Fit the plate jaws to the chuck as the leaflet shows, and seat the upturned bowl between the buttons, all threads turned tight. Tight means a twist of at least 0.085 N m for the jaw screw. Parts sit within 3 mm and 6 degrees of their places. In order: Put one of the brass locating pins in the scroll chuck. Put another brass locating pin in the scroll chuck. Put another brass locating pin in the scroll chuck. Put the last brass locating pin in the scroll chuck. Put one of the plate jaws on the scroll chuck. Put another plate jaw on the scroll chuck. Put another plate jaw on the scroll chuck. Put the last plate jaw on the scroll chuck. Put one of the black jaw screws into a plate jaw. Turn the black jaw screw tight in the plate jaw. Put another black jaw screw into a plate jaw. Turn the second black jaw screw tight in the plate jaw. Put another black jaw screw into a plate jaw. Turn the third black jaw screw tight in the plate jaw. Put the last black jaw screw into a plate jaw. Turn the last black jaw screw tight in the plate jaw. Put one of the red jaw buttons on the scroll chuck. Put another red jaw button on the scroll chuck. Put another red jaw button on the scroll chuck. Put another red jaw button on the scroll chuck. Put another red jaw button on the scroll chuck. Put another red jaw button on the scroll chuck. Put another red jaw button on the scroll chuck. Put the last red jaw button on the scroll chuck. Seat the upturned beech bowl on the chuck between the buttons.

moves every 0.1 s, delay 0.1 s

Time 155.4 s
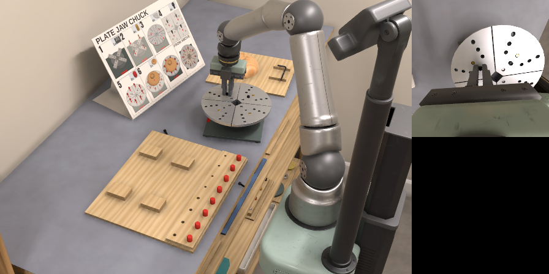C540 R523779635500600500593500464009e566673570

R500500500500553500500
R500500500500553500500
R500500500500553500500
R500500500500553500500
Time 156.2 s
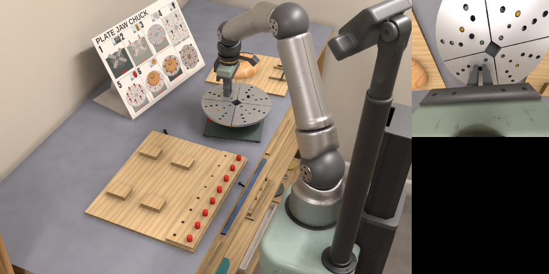C540 R523779635500600500459500409009e556673565

R500500500500553500500
R500500500500553500500
R500500500500553500500
R500500500500553500500
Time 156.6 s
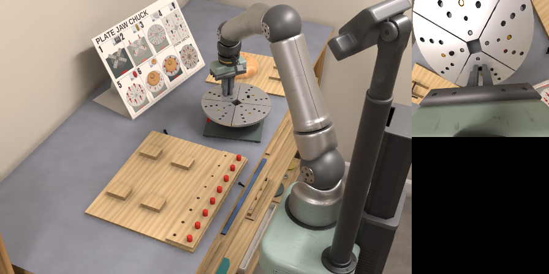C540 R523779635500600500406500467009e551673562

R500500500500553500500
R500500500500553500500
R500500500500553500500
R500500500500553500500
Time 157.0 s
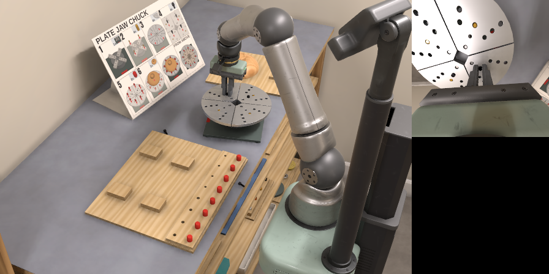C540 R523779635500600500416500554009e545674559

R500500500500552500500
R500500500500552500500
R500500500500553500500
R500500500500553500500
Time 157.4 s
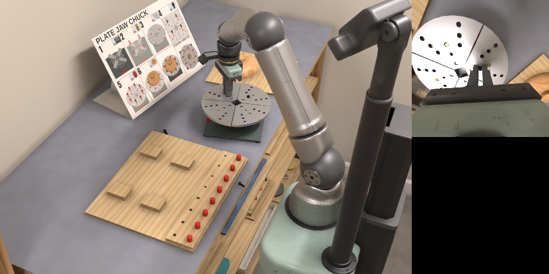C540 R523779635500600500471500596009e540676557

R500500500500553500500e488505495
R500500500500553499500
R500500500500549499500
R500500500500530500500
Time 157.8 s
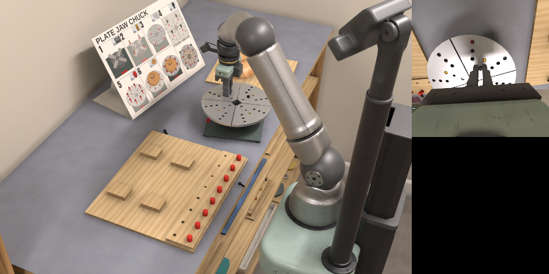C540 R523779635500600500550500587009e534678555

R500500500500510500500
hold
R500500500500500500500
R500500500500499500510
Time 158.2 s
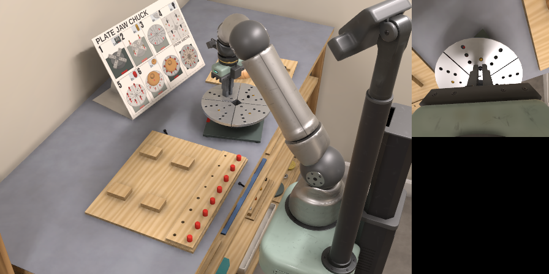C540 R523779635500600500571500570009e532679554

R500500500500493500508
R500500500500484500500
R500500500500469500500
R500500500500456500500
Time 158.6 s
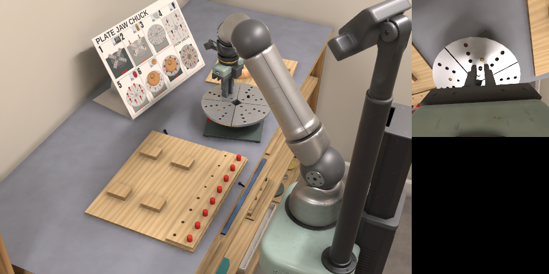C540 R523779635500600500557500582017e533679555

R501499500500450500500
R501500500500448500500
R500500500500448500500
R500500499500449500500
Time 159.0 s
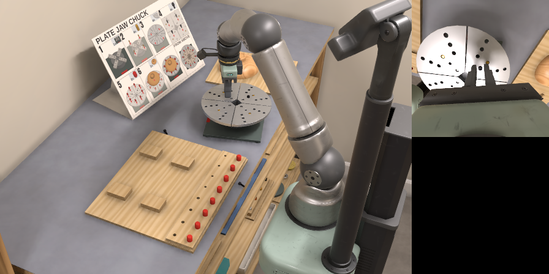C540 R523779635500600500484500599017e539676557

R500500500500448500500
R500500500500448500500
R500500500499448500500
R500499500499449500500
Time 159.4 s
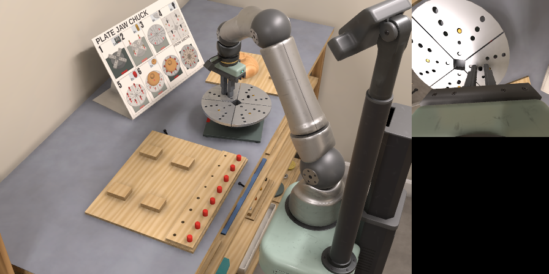C540 R523779634500600500413500550017e546674560

R500499500500449500500
R500500500500448500500
R500500500500448500500
R500500501500448500500
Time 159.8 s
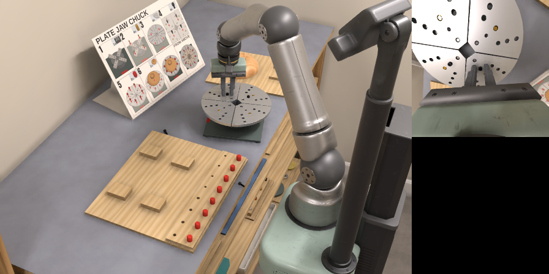C540 R523779635500600500404500473017e551673562

R500500500500449500500
R500500500500449500500
R500500500500448500500
R500500500500448500500
